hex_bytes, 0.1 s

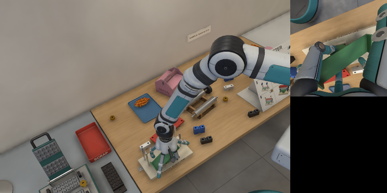R -25 1030 655, 0 100 0, -75 0 67, 60, tips 0 -21 145, 112 -36 129, 42 58 147, -12 18 149, -110 -35 132. Base. Camera 1846, -9 69 72, 99 13 0

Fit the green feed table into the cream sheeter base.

7F07FD80D800800800B70800800800800800800800800800800800800800800800800800800
